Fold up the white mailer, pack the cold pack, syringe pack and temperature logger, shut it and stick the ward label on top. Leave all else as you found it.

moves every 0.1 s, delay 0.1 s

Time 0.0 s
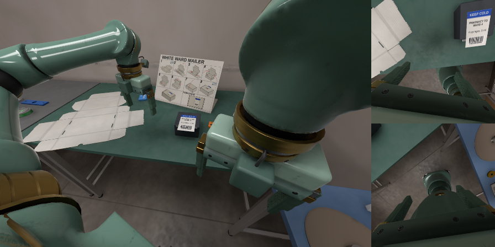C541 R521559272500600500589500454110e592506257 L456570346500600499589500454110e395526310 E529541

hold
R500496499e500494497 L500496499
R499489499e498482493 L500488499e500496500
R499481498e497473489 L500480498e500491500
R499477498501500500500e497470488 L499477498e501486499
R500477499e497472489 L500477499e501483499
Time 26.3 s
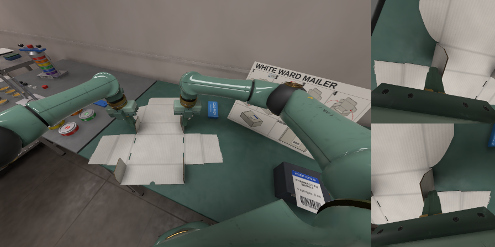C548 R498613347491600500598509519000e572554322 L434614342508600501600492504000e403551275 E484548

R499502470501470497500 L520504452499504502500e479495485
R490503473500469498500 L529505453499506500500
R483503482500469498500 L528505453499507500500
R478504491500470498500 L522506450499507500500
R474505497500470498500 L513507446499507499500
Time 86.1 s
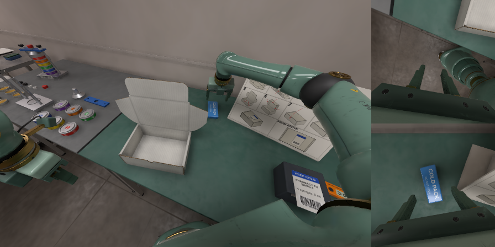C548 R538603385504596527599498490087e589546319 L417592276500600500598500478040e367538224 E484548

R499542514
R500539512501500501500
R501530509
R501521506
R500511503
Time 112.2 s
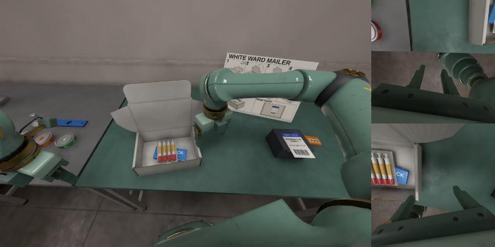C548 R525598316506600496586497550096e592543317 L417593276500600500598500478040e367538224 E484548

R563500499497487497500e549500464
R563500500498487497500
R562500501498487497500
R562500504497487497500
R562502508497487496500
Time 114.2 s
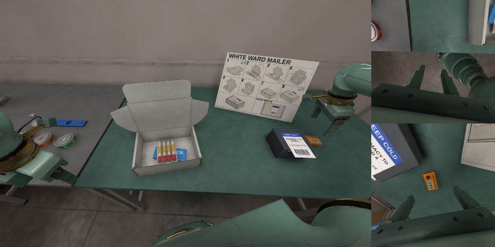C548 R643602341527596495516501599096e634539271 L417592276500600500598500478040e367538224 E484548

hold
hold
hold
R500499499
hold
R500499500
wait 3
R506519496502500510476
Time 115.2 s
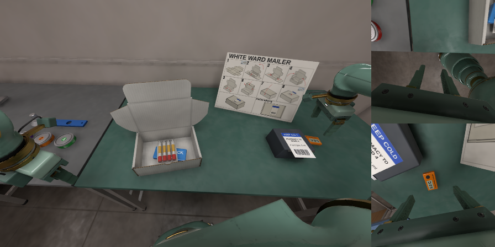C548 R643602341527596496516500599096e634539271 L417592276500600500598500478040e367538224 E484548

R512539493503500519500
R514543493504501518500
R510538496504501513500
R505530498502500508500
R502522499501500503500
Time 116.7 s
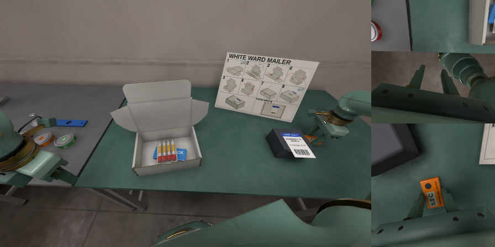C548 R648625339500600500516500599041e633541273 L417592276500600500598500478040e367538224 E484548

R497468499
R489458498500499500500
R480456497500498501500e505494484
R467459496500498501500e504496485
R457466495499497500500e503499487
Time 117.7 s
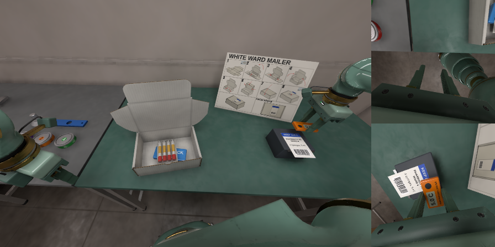C548 R617596334501600501509499600041e636536263 L417592276500600500598500478040e367538224 E484548

R439500492499497501500
R439500492500497501500
R440500492500496501500
R440501492499496500500
R439501492499496500500
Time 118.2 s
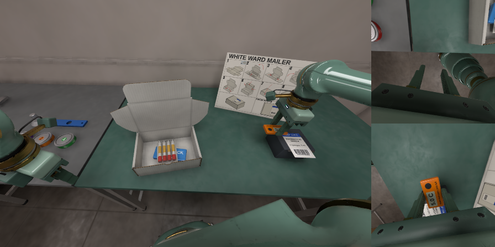C548 R584596329500600501503499600041e633539274 L417592276500600500598500478040e367538224 E484548

R439500493500496501500e478509542
R440499493500497501500e474505543
R441499492500497501500
R441500492500496501500
R441500493500496500500
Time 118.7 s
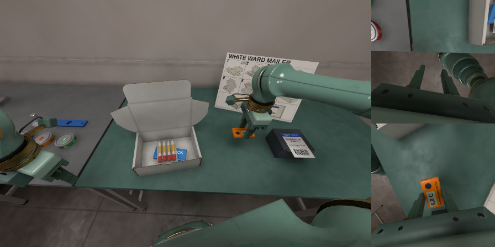C548 R551597324500600500497500600041e619544297 L417592276500600500598500478040e367538224 E484548

R440500493500497500500
R441500493500497501500
R441499493500497501500
R441499492500497501500
R440500493500496501500
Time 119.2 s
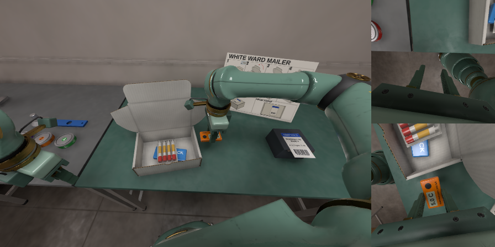C548 R519597319501600500490500600041e592545318 L417592276500600500598500478040e367538224 E484548

R440500493500496501500
R441500493500497501500
R441499493501497501500
R444499494501497501500e446503501
R465500496500498501500
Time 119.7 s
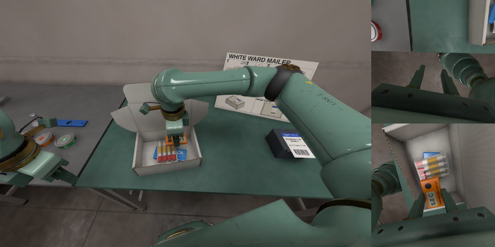C548 R487597314501600500484500599041e559543324 L417592276500600500598500478040e367538224 E484548

hold
hold
hold
hold
hold
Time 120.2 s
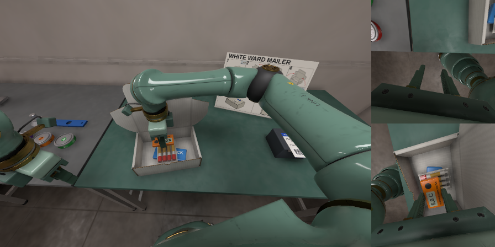C548 R478596313500600500482500598041e550544324 L417592276500600500598500478040e367538224 E484548

R500500500
hold
hold
hold
R503510497500499500500
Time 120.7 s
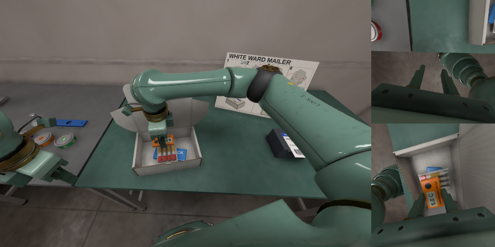C548 R478597313500600500482500598041e550544324 L417592276500600500598500478040e367538224 E484548

R507523495500498500500
R506532496
R502535499
R500530500
R500521500
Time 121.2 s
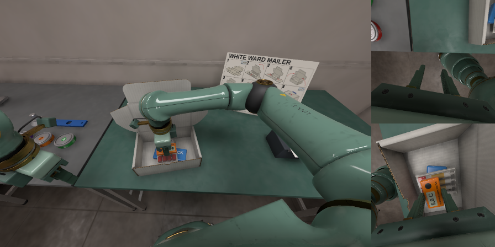C548 R480611311501600500480501598041e552553323 L417592276500600500598500478040e367538224 E484548

R500510499
R501504499
hold
hold
R501503499500500500515 L500499500500500500460
R501502499 L500498500
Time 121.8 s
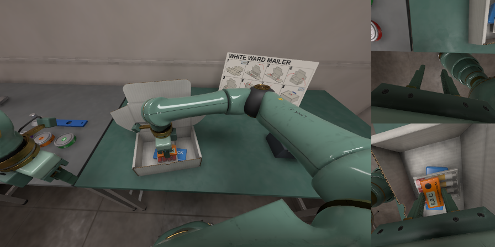C548 R479614312500600500481500598041e552557322 L417592276500600500598500478040e367538224 E484548

R500500500 L500496500
R500492500 L503492502500501500500
R502473499 L515481512501508501500
R505457500501500501500e506472505 L528469523502515502500
R515456501501500502500e517472504 L534464529502518503500
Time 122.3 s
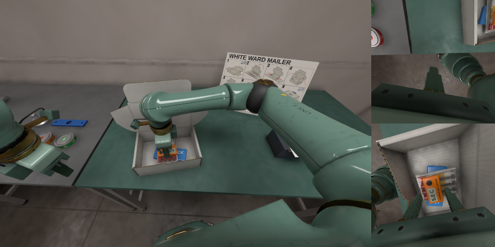C548 R481604312500600501480499598056e553550324 L423584281499600501594502467000e370533233 E484548

R527464501502500502500e530476503 L535463530502519503500
R539472501503501503500e543482500 L536463529502519502500
R547477501504501504500e553487495 L535463529503519502500
R550479501504501504500e557490490 L535464529503519502500
R551481500504501503500 L535464529502519502500
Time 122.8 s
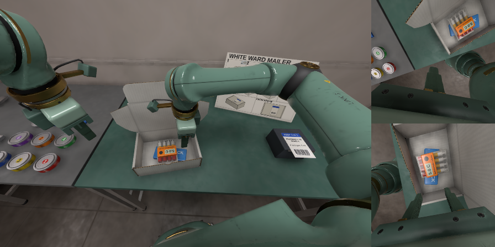C548 R499590313493600506482492598056e571542324 L439566297496600506578507438000e381523253 E484548

R551481501505500503500 L535464529502518502500
R549482505505500504500 L535463529503518502500
R543485514504501504500 L535464529503519502500
R536490524504501504500 L535466529503519502500
R529494537504501504500 L535475531503519501500e540496522
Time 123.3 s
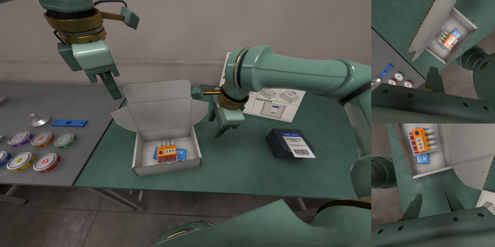C548 R523581319485598515484482597056e602539313 L458546314495599510551512415000e401511269 E484548

R524497546505501503500 L536488532504518502500e541508524
R520499550505501503500 L538504534504518502500e541518524
R518499552505500504500 L536515532503517502500e541524523
R514499553505500505500 L522513520502511501500e524517513
R509499550505501504500 L507505507e506508504
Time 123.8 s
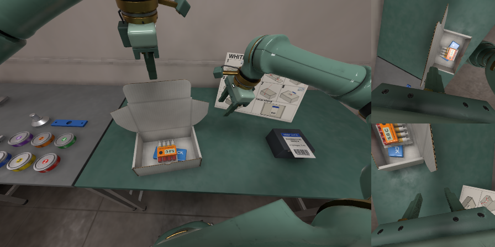C548 R535580345477595523486474596056e612543304 L477545331496599515520516403000e424514282 E484548

R503498531504501502500
hold
hold
hold
hold
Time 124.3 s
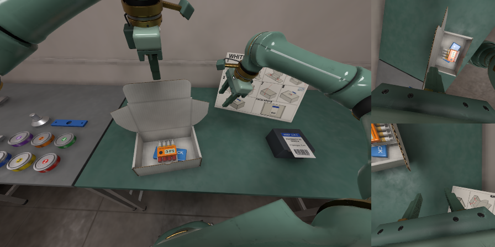C548 R536580356475593526488470595056e611545305 L478545332496599517519517403000e426516283 E484548

hold
L499499499
R499499499 L499499499
hold
hold
R500499500
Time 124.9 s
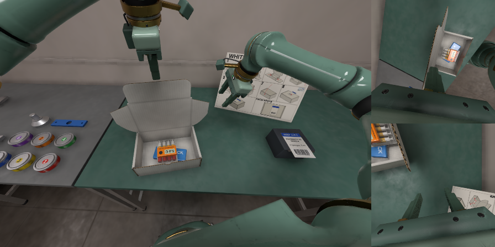C548 R536580356475593526488470595056e611545305 L477545332497598517519517403000e426516283 E484548

hold
R500499499500500501460 L498503504
R500499499500500500460 L496509511
R500500500500500500460 L497513513500501500500
R500500500 L498512507
R495500499 L501509494
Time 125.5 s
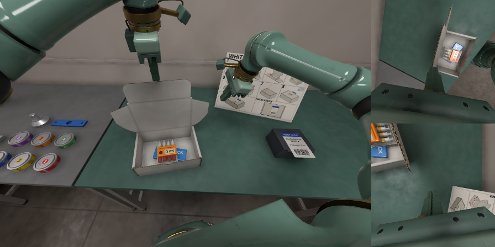C548 R536580356475593526488470595000e611545305 L476549336497599517519517403000e426520284 E484548

R486499498 L503506480
R479499498 L504505474
R478499499 L503507476
R478500499 L503509478
R477500498 L503512478
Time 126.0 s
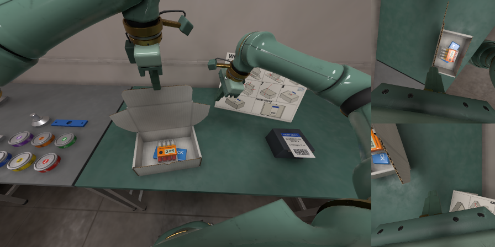C548 R528580355474593526488470595000e606545309 L478551327497598518518518403000e421520283 E484548

R477500499 L503517478e492510500
R477500500 L502523480e493513501
R483500501 L502529485e494517502
R492500501 L501530489499500500500
L501530492
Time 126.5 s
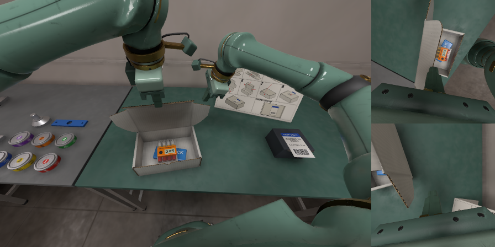C548 R517580354475593526488470595000e597545315 L480559316497598518518518403000e417523282 E484548

R500499499 L500529497
L499526503
L498521510
L498517512
L498515509
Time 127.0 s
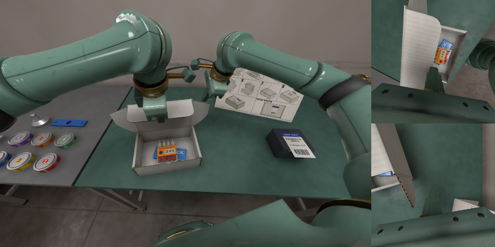C548 R516580354474593526488470595000e597545315 L480573316497598517518518403000e416533283 E484548

L499511506e501514501
L499506503
L499496502499500500500
L499483502497500500500
L499473503
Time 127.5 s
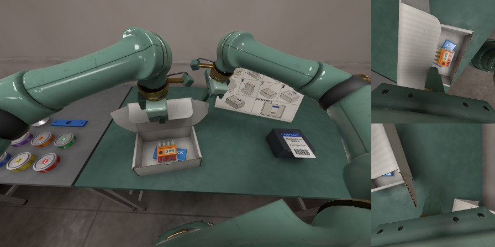C548 R516580354474593526488470595000e597545315 L479576319497599516518517403000e416537283 E484548

L499469505499500499500
L498472513
L496478524500500500500
L496488528498500500500e514499504
L496499525496500500500
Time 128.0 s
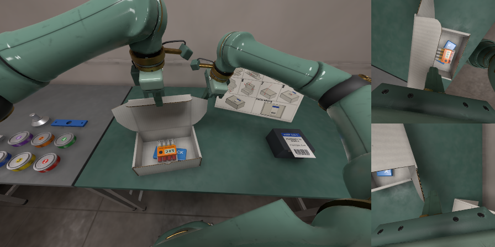C548 R516580354474593526488470595000e597545315 L478562325498599514518514403000e420527284 E484548

L498505516496500500500
L499504507
hold
hold
hold
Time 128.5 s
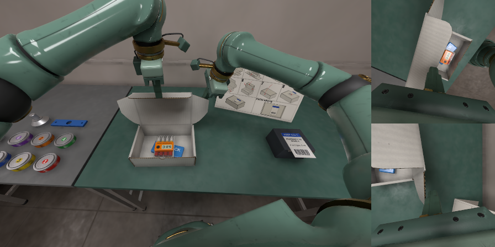C548 R516580354474593526488470595000e597545315 L477562333498600508518508402000e424528285 E484548

hold
hold
R501500500
hold
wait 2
L504492508500504500500
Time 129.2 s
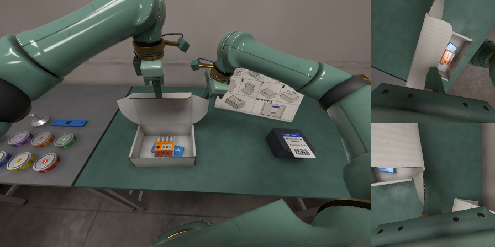C548 R516580354474593526488470595000e597545315 L477562333498600509518509402000e424528285 E484548

L508487518500508500500
L514497525500509500500
L517509526501509500500
L511509516501506500500
hold
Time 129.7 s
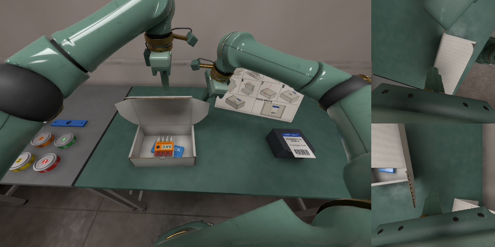C548 R516580354474593526488470595000e597545315 L482562343499600508505508400000e436529287 E484548

hold
L500500499
R500500498500501500500 L501502499
R500500492500505500500 L501509494
R499499486501508500500 L500516489
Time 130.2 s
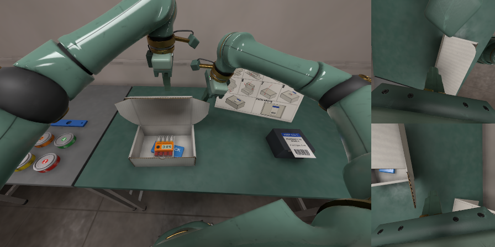C548 R516580353475593527491470595000e597545314 L482564343499600509504509400000e436531288 E484548

R499499483501509500500 L500516491500501500500
R500500482500509500500 L500512497
R500501479498505504500 L500512500
R499501474497501509500 L500511501
R497501473496499513500
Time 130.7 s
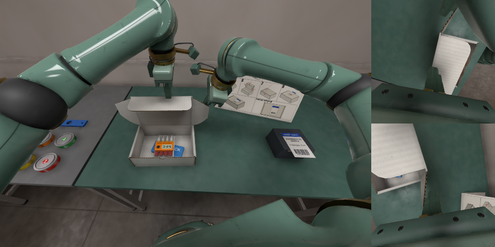C548 R516580344474592529503470595000e600544314 L483569341500600509503509400000e434535288 E484548

R491501475496498516500
R484501478496498518500
R478500481496498519500
R473500488496497519500
R471500494496497519500
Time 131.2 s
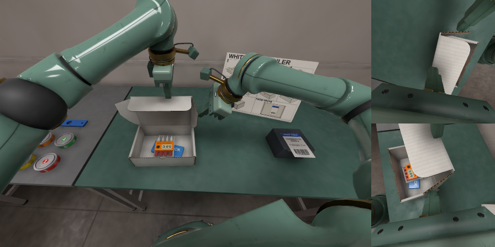C548 R509580331446581522509480597000e609549307 L482568341500600509503509400000e434535288 E484548

R472500501496497519500
R475500507497497519500
R478500511498497518500
R480500514498498516500
R485500516499499510500
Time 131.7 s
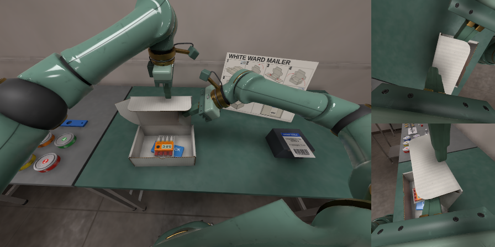C548 R495580333421559513509489599000e608559305 L482568341499600510503510401000e434535288 E484548

R489500516
R493500513500500500500
R497501510
R499500507
R499500505
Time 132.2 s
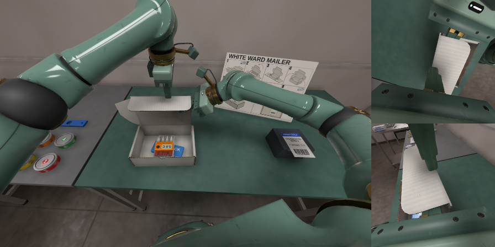C548 R491580338417555511508491599000e604562307 L482569342499599510503510401000e434535288 E484548

hold
hold
R515501490502502491500 L493493499499500499500
R532500477503504481500 L483479499500500498500e487490498
R540493478503504475500 L469477500503499498500
R540484487502502472500 L458486501505500497500
